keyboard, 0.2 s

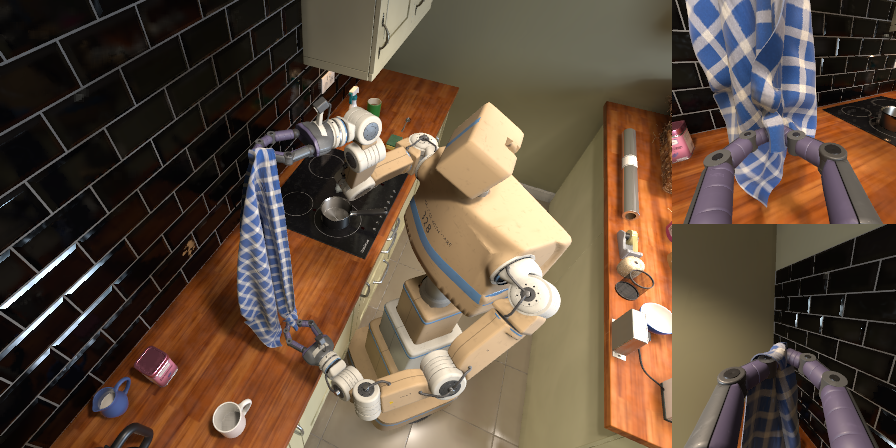R -130 453 552, -84 -10 -53, -53 -1 85, 0, tips 0 -4 146, 0 6 147. L -97 1030 477, -66 6 75, 75 0 66, 0, tips 0 -1 143, 0 -17 144. Camera 2165, 2 77 64, 100 -3 0

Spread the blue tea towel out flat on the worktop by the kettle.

R> f1 L> r3
